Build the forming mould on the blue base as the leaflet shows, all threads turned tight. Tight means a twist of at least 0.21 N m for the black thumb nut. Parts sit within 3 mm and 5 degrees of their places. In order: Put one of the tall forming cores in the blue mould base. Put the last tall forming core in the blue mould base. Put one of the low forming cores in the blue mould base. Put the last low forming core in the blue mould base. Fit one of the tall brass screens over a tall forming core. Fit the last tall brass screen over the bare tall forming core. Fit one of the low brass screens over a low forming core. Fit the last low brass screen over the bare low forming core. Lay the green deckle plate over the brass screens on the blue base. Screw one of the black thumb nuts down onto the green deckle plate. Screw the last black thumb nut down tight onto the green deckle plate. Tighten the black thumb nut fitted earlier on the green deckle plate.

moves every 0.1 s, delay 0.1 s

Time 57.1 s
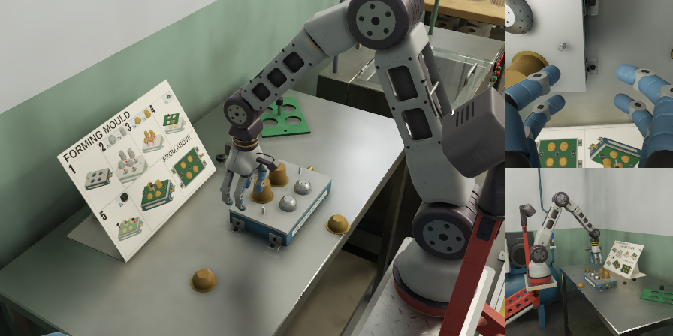C536 R493714505499600502448501414057t519463646i518536646m482537646r482463646e554584474

R472507450499500499500
R473507450
R472508451498500500500
R474508453
R476509457499500500500
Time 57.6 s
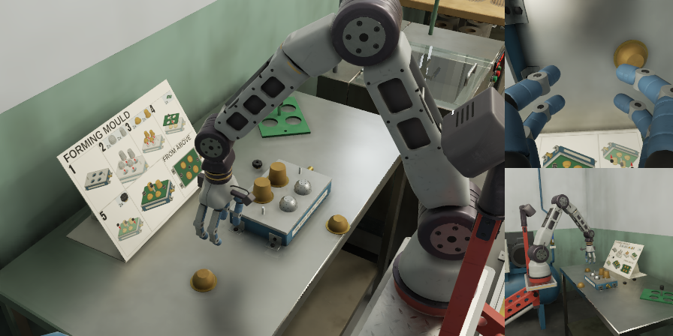C536 R481717482500600501448501414057t519463646i518536646m482537646r482463646e546587466

R481510466
R488513479
R494512490
hold
hold
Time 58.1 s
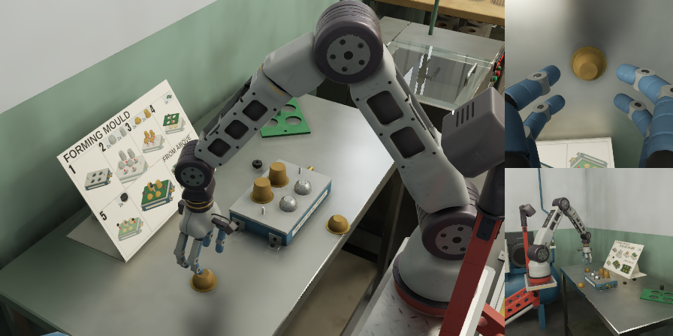C536 R473723467500600500448500415057t519463646i518536646m482537646r482463646e538591460

hold
hold
R500507501
R500515503t500501500i500499500m500498500r500501500
R500525503i500500501m500499500r500500501
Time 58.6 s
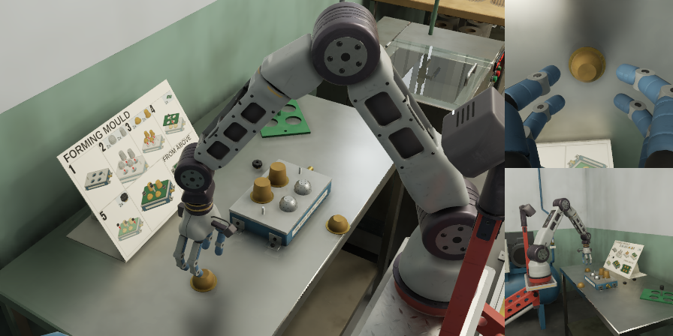C536 R473725468500600500448500414057t519463646i518536646m482537646r482463646e537592461

R500530503t500504500i500494500m500494500r500506500
R500531501t500501500i500499500m500499500r500501500
R500527501t500504500i500496500m500496500r500504500
R500520500t500506500i500495500m500494500r500505500
R500514500t500509500i500491500m500491500r500509500
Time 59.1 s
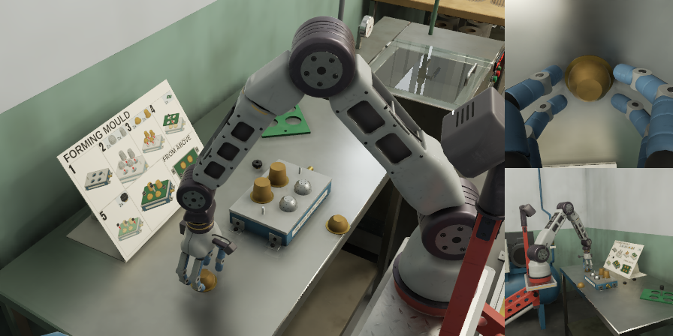C536 R473739469500600500448500414049t519468646i518532646m482532647r482468646e528599462

R500507500t500511500i500489500m500489500r500511500
R500503500t500502500i500499500m500498500r500501500
Rt500502499i500494498m500494498r500506498
Rt500506498i500489497m500489497r500511497
Rt500508498i500486496m500486496r500514496
hold
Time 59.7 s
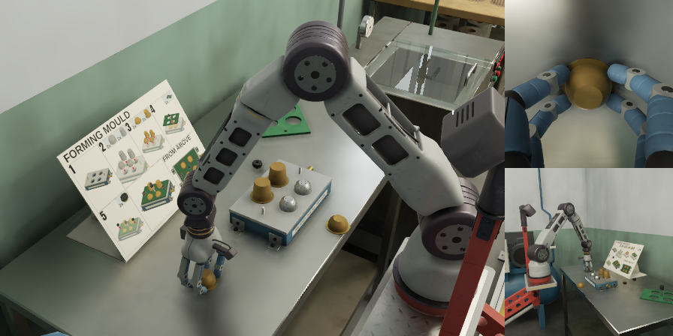C536 R473741468500600500448500414038t519474646i518527646m482527647r482472647e527600462

hold
R500493500t499507498
R501485500
R505476499
R511470498
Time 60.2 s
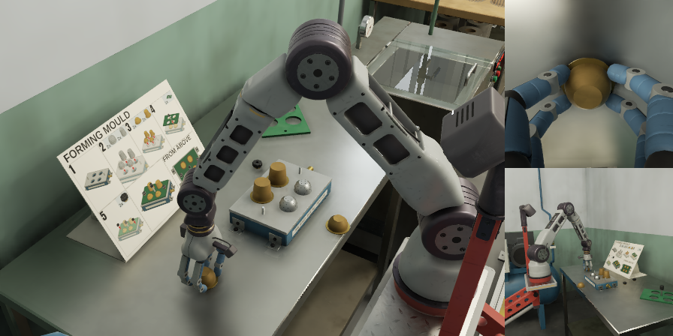C536 R474737468500600500448500414037t519474646i518527646m482526647r482472647e531597462

R520465496
R527465495
R529469494
R525475495
R519482496
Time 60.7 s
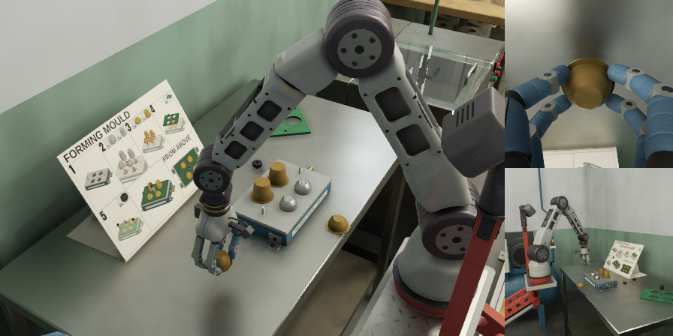C536 R485721467499600500448500414037t519474646i518527646m482526647r482472647e548585459

R513487498
R507493499
hold
hold
R500500500 B500499500
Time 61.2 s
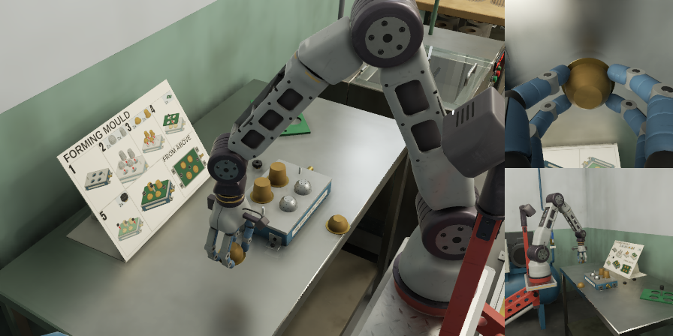C536 R489716466500600500448500414037t519474646i518527646m482526647r482472647e552583459

B500494500
B500484500
B500472500
B500461500
B500451500
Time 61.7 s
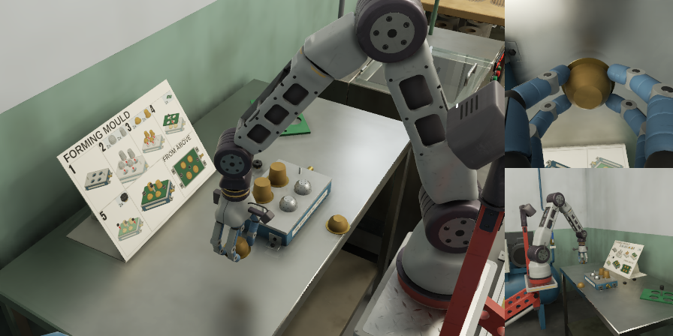C536 R494716474500600500448500414037t519474646i518527646m482526647r482472647e557583467

B499443500
B499436500
B500431500
B500428500
B499428500
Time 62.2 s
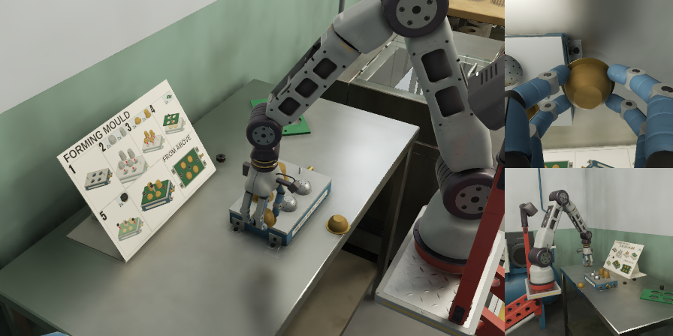C536 R511716502500600500448500414037t519474646i518527646m482526647r482472647e574583494

B500430500
B500433500
B500439500
B499446501
B500455501
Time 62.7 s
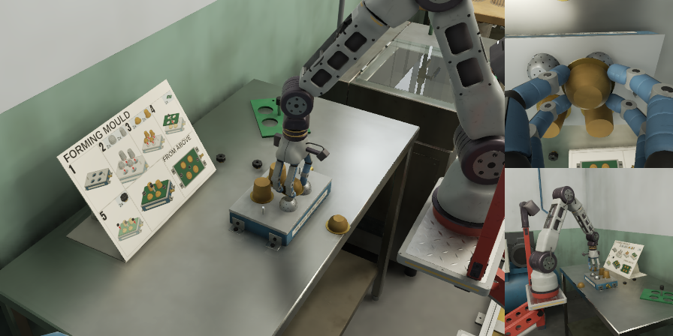C536 R528717529500600500448500414037t519474646i518527646m482526647r482472647e591583522

B500465500
B500476499
B499488500
hold
R500500499
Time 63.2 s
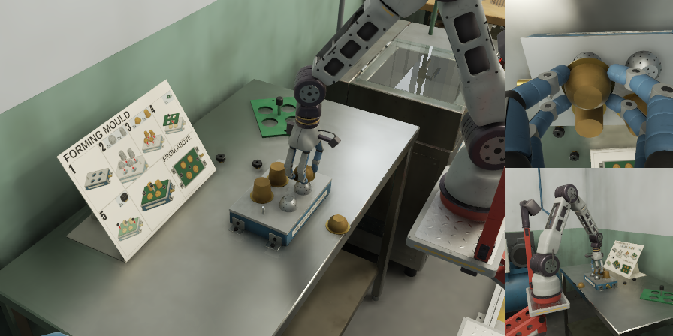C536 R534716538500600500448500414037t519474646i518527646m482526647r482472647e597583531

hold
hold
hold
R502506501501500502500
R503512502502500503500
R503517501501500503500
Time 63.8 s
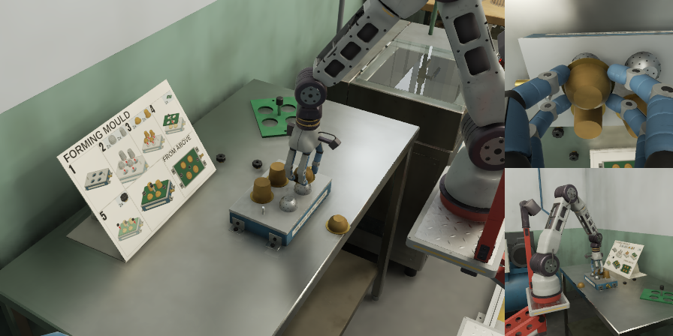C536 R534719539498600501448500414037t519474646i518527646m482526647r482472647e596583531

R501518501
R501517500
R500515500
R500513500
R500512501
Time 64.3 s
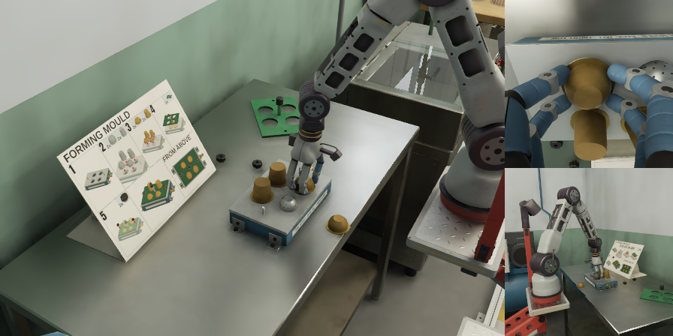C536 R535727539497600501448499414037t519474646i518527646m482526647r482472647e591586532

R501507500
R500503500
hold
hold
R500500500
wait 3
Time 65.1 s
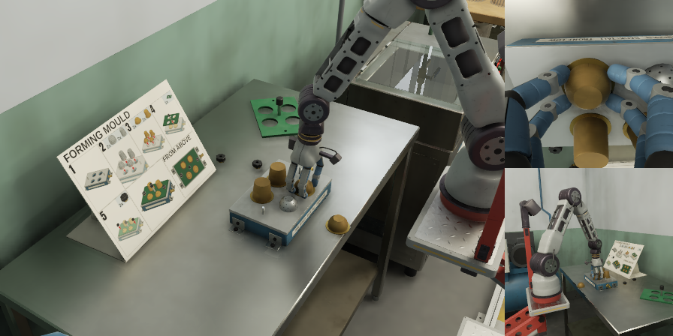C536 R535728539497600501448499414037t519474646i518527646m482526647r482472647e590587532

Ri500488497m500488497r500513497
Rt500502499i500494498m500494498r500507498
Rt500496501i500502500m500503500r500499500
Rt500493501i500506500m500507500r500495500
Rt499493501m500508500r500494500
Rt499494500m500506500r500495500
Rt499495500m500502500r500498500
hold
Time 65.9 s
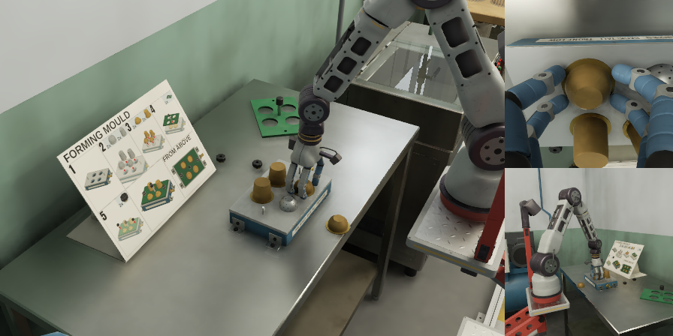C536 R535728539497600501448499414050t518467646i518533646m482533646r482467647e590587532

R500498500t500495500i500503500m500503500r500497500
R500492499t500494500i500504500m500504500r500496500
R502484497t500497500
R508478491t500501500m500502500
R516476482500500499500
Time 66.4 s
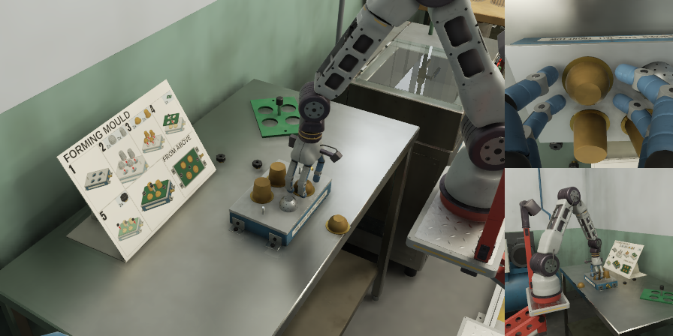C536 R535724538496600501448499414060t518461646i518536646m482537646r482464647e595584531

R525481472
R531488467499500498500
R534494464
R532499466499500498500
R528506470499500498500
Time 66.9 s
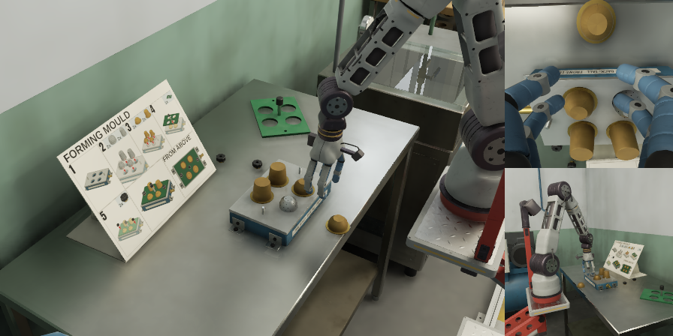C536 R549717524498600501448500415058t518463646i518537646m482537646r482463646e609578524

R520513479
R511516488
R504514496
hold
hold
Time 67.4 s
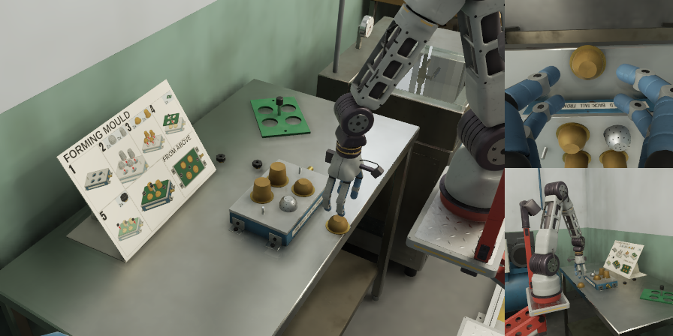C536 R557723516500600501448500415058t518463646i518537646m482537646r482463646e606579522

hold
hold
hold
R499500499
hold
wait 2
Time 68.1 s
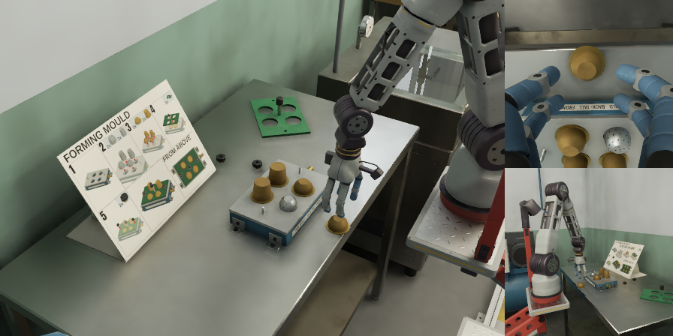C536 R556723516500600500448500415058t518463646i518537646m482537646r482463646e606579522

R500507501
R501515502t500502500i500499500m500498500r500502500
R501525502t500501500i500500501m500499500r500501500
R501530502t500504500i500494500m500494500r500506500
R500530501t500501500i500499500m500499500r500501500
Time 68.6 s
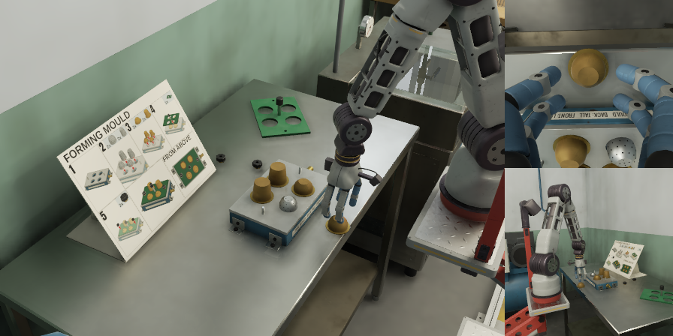C536 R557731517500600500448500415056t518464646i518536647m482535646r482465647e597583521

R500526501t500504500i500496500m500496500r500504500
R500520500t500506500i500495500m500494500r500506500
R500515500t500510500i500491500m500491500r500509500
R501507500t500511500i500489500m500489500r500511500
Rt500501500i500498500m500498500r500502500
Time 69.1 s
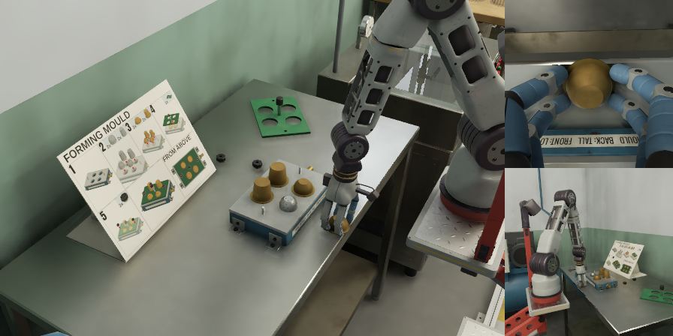C536 R557741517500600500448500415038t518473647i518528647m482527647r482472647e587588520

Rt500503498i500493498m500493498r500507498
R500501500t500507497i500488496m500488496r500512496
Rt500509498i500486496m500486496r500514496
hold
Rt500508498
R500496500
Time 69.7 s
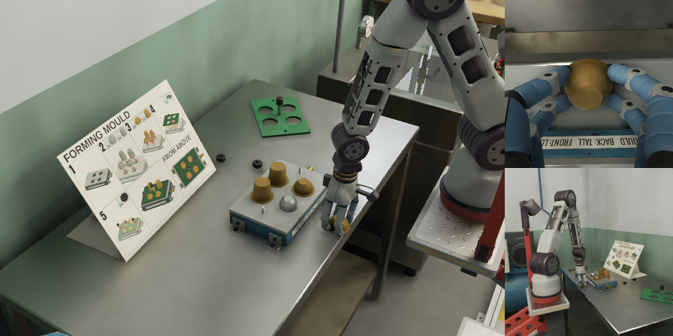C536 R557741517500600500448500415037t518474646i518528646m482527647r482472647e587588520

R500487500
R498474500
R496461501
R488455502
R475455504
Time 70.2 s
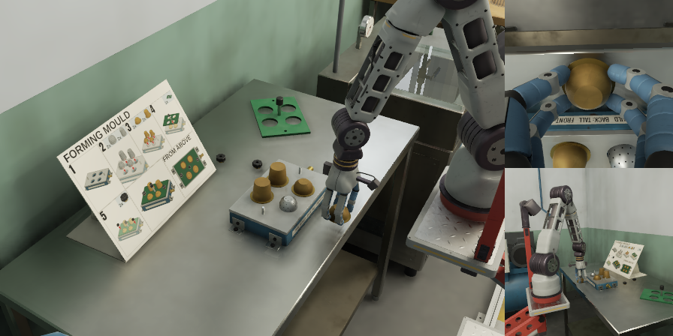C536 R555727517500600500448500415037t518474646i518528646m482527647r482472647e601581522

R460465507
R450479509
R447492509
R449499509
R460505507
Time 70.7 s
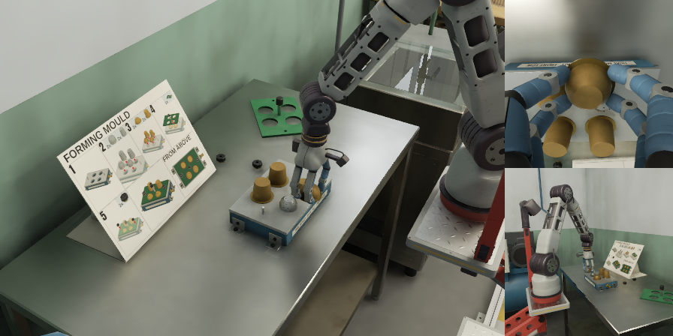C536 R532717521500600500448500415037t518474646i518528646m482527647r482472647e595584524

R474510505
R487510502
hold
hold
hold
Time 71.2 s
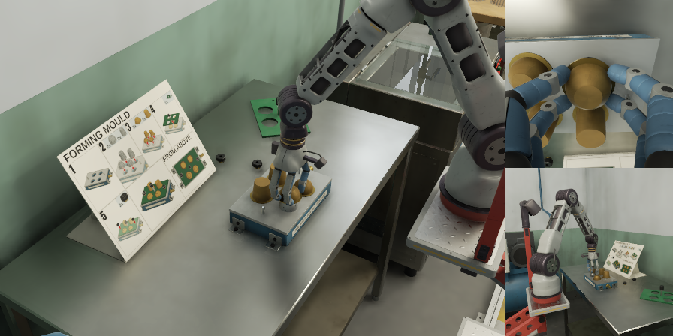C536 R524720522500600500448500415037t518474646i518528646m482527647r482472647e588587524

hold
R499506499501500502500
R498513499501500503500
R499517499501500502500
R500516500
R500514499
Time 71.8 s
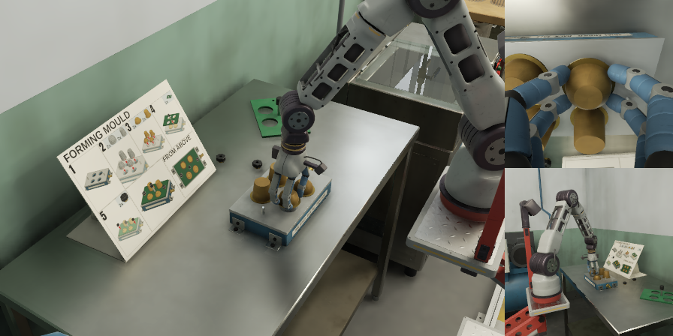C536 R524724521497600501448500415037t518474646i518528646m482527647r482472647e586589524

R500511500
R500507500
hold
hold
R500500500
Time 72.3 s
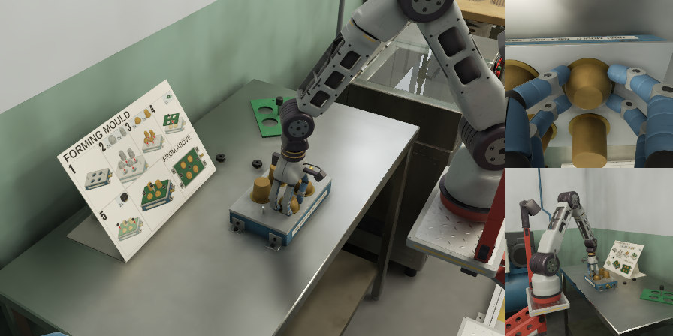C536 R524728521497600501448500415037t519474646i518528646m482527647r482472647e583590523

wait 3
Rt500507498i500488497m500488496r500513496
Rt500502499i500494498m500494498r500507498
Rt500496501i500502500m500503500r500499500
Rt500493501i500506500m500507500r500494500
Rt500492501m500508500
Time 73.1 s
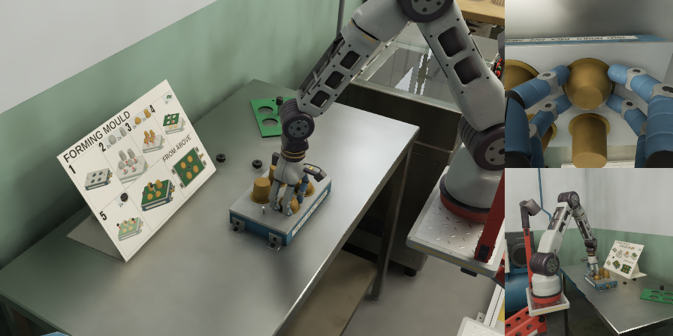C536 R524728521497600501448500415040t519472646i518528646m482527646r482472647e584590523

Rt500493500m500506500
Rt500495500m500502500
hold
R500497500t500503500i500498500m500497500r500503500
R500490500t500502500i500497500
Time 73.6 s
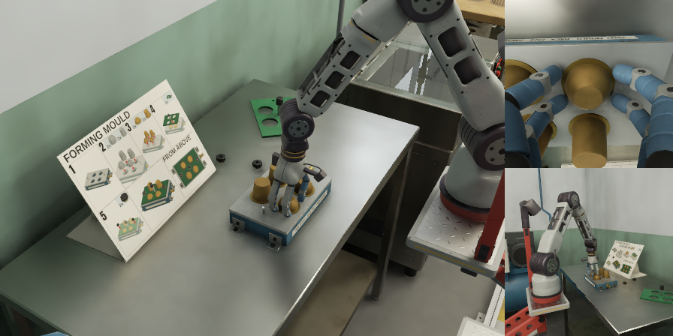C536 R524728521497600501448500415052t519465647i518533646m482533647r482467647e584590523

R500480503t500506499i500492499m500492499r500509499
R500470509t500510498i500486497m500486497r500514497
R500465520500499500500t500502500i500500501m500499500r500500501
R499469535500496499500t500500501i500504501r500496501
R499479548500493499500
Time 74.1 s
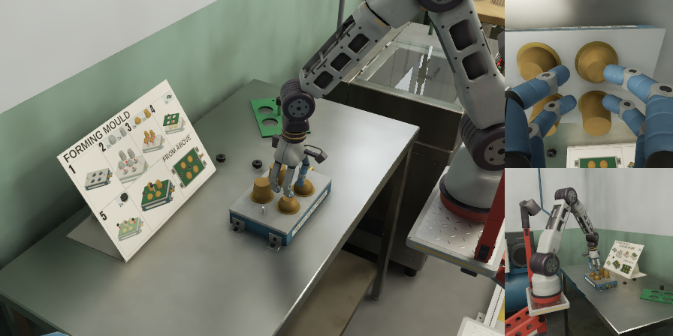C536 R524714529497600501450500413040t519471646i518527646m482526646r482474647e593585527

R498489555500490499500
R499496556501489500500
R498499556501489500500m500501500
R499500557501489500500
R498501557500489499500
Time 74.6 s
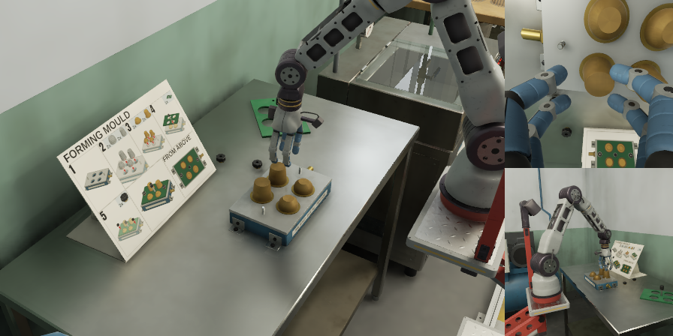C536 R522711557498600501466500406044t519470647i518530646m482530646r482471647e593586539

R498501557500489499500
R498501556501489499500
R499500557501489500500
R499500557501489500500
R498500557501489500500
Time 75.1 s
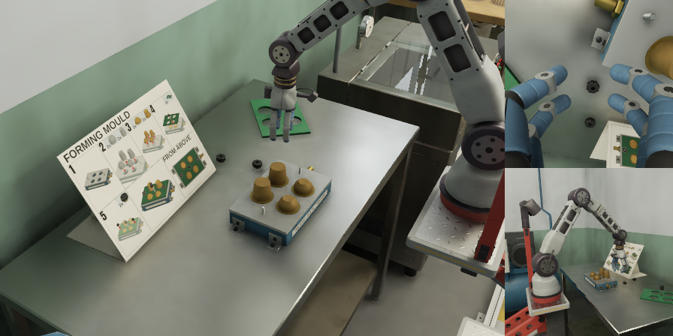C536 R521712585498600500485499401044t519470647i518530646m482530646r482471647e589591552

R498501556501489499500
R498501556500489499500
R498501556500489499500
R498500556501489500500
R499501557501489500500
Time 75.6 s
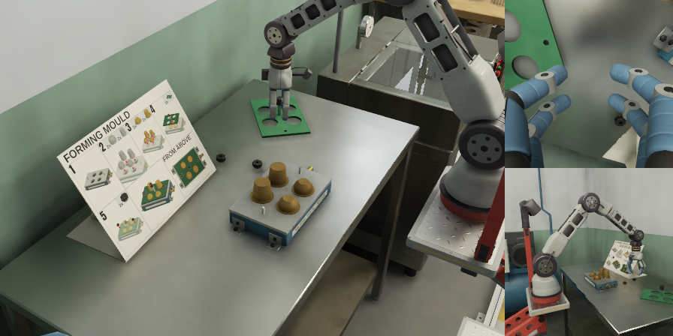C536 R519712614500600499505499400044t519470647i518530646m482530646r482471647e585599567

R499500557501490500500
R498501557501491499500
R498500554501493500500
R499501550
R500500542500499500500
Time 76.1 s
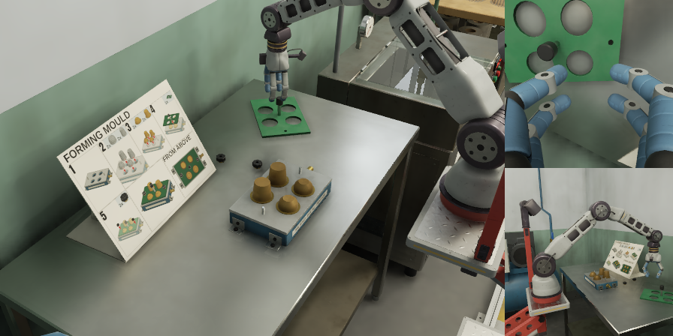C536 R518712641500600500518500402044t519470647i518530646m482530646r482471647e582612582

R499501531
R499500520
R499500510
hold
hold
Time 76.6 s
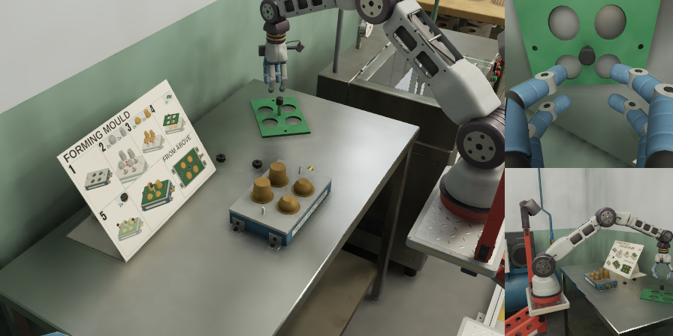C536 R517713651500600500519500402044t519470647i518530646m482530646r482470647e581618588

hold
R501509500
R502519501t500502500i500499500m500499500r500502500
R502529502t500501500
R501530502t500506498i500492498m500492498r500509498
R500527500t500502500i500499500m500499500r500501500
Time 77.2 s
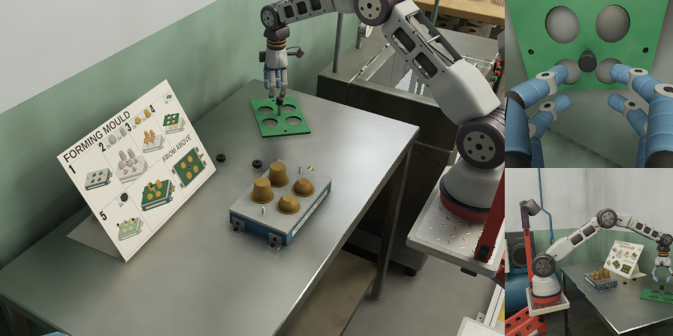C536 R518720651500600500519500402042t519472647i518529646m482529646r482472647e579622590

R500520500t500504500i500497500m500497500r500503500
R499510500t500503501i500497501m500497501r500502501
R500504500
Rt500504499i500495499m500495499r500506499
Rt500511496i500485495m500485495r500517494
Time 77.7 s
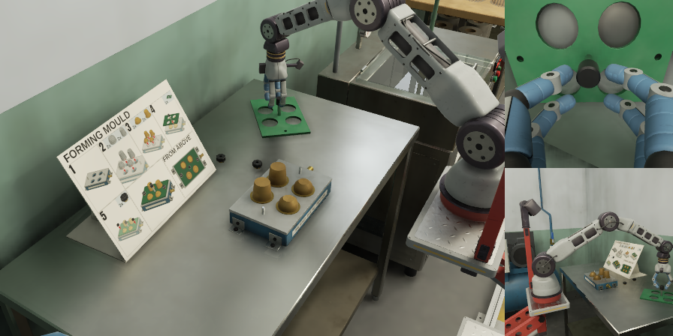C536 R518727651500600500518500402030t519477647i518524646m482523646r482477647e578624591

Rt500503500i500498500m500498500r500503500
Rt500500501i500498501m500498501r500502501
Rt500497501i500504502m500501503r500499503
R500500500500501500500i500503501r500502501
Rt500498500m500496500r500504500
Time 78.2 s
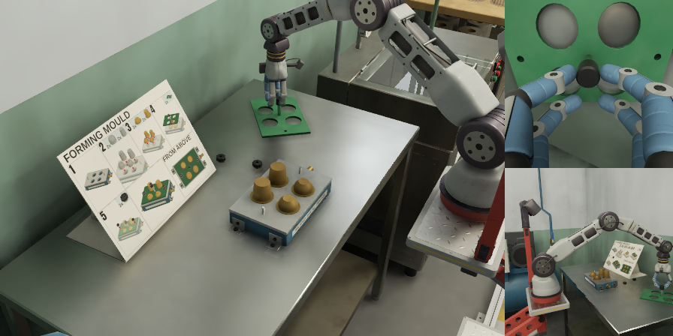C536 R518727651500600500518500402024t519479646i518520646m482518646r482484646e578624591

Rt499500500i500499500m500497500r500501500
Rt500509497i500486496m500488495r500512495
Rt500501500i500499500m500499500r500501500
Ri500498501m500499501
Rt500505498i500491497m500494498r500505498
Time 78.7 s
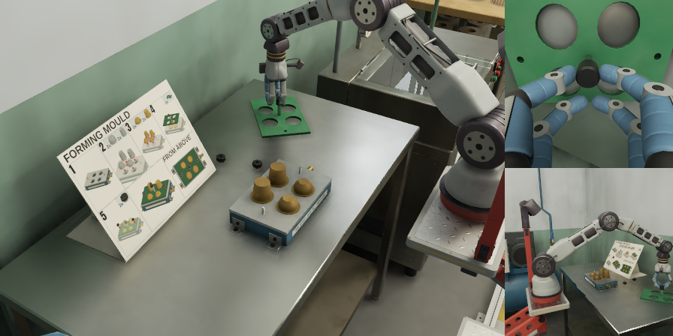C536 R518727651500600500518500402022t518481646i518518646m482510645r482491645e578624591

Rt500515495i500478491m500481491r500519491
Rt500522490i500469483m500472483r500528483
Ri500471485m500477486r500523486
Rt500518492i500473487m500480489r500520489
Rt500511496i500483493m500489495r500511495
Rt500508498i500487496m500493498r500507498
hold
R500495500t500509497i500486495m500492497r500508497
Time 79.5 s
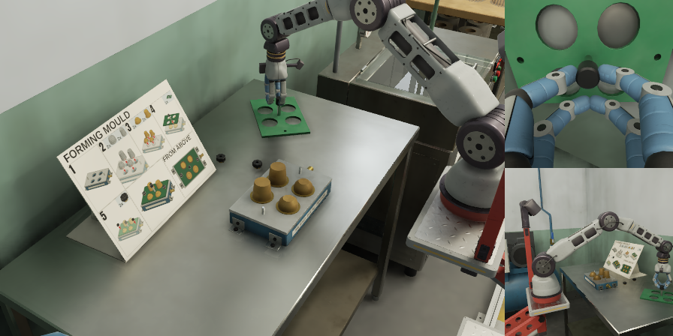C536 R518727651500600500518500402018t518482646i518517646m482506644r482495644e578624591

R500487500
R500474498t500511496i500484494m500490495r500510495
R500461495t500513495i500481492m500487493r500513493
R499453486500502500500t500515493i500478490m500484491r500516491
R499453473500506500500t500517493i500475489m500481490r500518490
